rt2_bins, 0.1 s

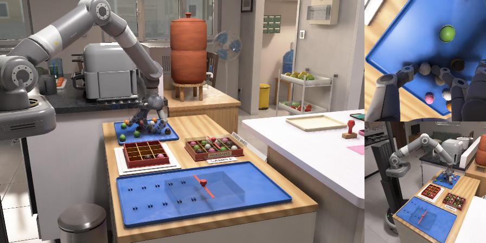R 651 224 29, 0 0 -100, -50 87 0, 30, tips 0 -28 176, 30 125 157, 0 25 178, -30 125 157. Base. Camera -8 -1214 535, 47 83 -29, 87 -50 -1

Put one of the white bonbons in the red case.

0 128 128 128 128 128 128 233 128 129 128 128 128 128 128 126 127 128 128 128 128 128 128
